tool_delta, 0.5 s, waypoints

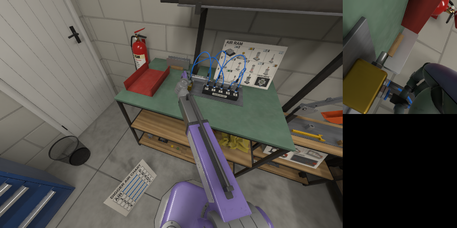R 157 490 770, 81 21 54, -55 -6 84, 0, tips 18 36 104, 19 58 104, 7 32 70, -8 28 65, -17 31 57. Base. Head 20 50. Camera 1396, 0 77 64, 100 0 0

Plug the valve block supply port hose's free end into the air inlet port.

R511499503500500499501t502518488i504481486m500499501r500500499l500500501 B500500500
